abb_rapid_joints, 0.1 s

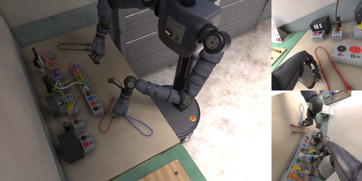R joints 45 61 -41 130 52 -67 -14, 508 -218 214, 50 -26 -82, 47 88 0, 11, tips 17 28 106, 18 65 107, 7 43 74, -10 40 66, -21 39 59. L joints 31 7 -46 94 -6 -90 77, 568 36 22, 10 -17 -98, -87 -50 0, 0, tips 18 -38 106, 19 -51 108, 6 -46 63, -10 -43 56, -22 -42 51. Torso joints 759. Base. Camera 917 617 1214, -37 -43 -82, -76 65 0
T_ROB_R: MoveAbsJ [45.1,60.8,-41.3,130.3,52.1,-67.2,-14.1], vmax, fine, tool0;
T_ROB_R: g_MoveTo 11.0;
T_ROB_R: Set_thumb [17.2,28.1,106.1];
T_ROB_R: Set_index [17.8,65.1,107.3];
T_ROB_R: Set_middle [6.6,43.1,73.7];
T_ROB_R: Set_ring [-9.7,40.4,66.0];
T_ROB_R: Set_little [-21.1,39.4,59.3];
T_ROB_L: MoveAbsJ [30.8,7.2,-46.0,93.7,-6.4,-90.5,77.3], vmax, fine, tool0;
T_ROB_L: g_MoveTo 0.0;
T_ROB_L: Set_thumb [18.0,-38.2,105.9];
T_ROB_L: Set_index [19.2,-51.2,107.6];
T_ROB_L: Set_middle [6.5,-45.5,62.5];
T_ROB_L: Set_ring [-10.2,-43.0,55.9];
T_ROB_L: Set_little [-21.9,-41.9,51.1];
Set_torso [758.9];
Set_base [0.0,0.0,0.0];

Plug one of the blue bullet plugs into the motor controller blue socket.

T_ROB_R: g_MoveTo 11.1;
T_ROB_R: Set_thumb [17.9,28.7,106.2];
T_ROB_R: Set_middle [6.6,43.4,73.5];
T_ROB_R: Set_ring [-9.8,40.6,65.9];
T_ROB_R: Set_little [-20.9,39.4,59.5];
T_ROB_L: MoveAbsJ [32.3,7.0,-44.7,95.7,-5.3,-93.5,75.6], vmax, fine, tool0;
T_ROB_L: Set_thumb [18.0,-41.2,103.9];
T_ROB_L: Set_index [19.8,-47.5,105.4];
T_ROB_L: Set_middle [6.5,-44.9,64.0];
T_ROB_L: Set_ring [-10.3,-42.8,56.7];
T_ROB_L: Set_little [-21.2,-41.0,51.9];
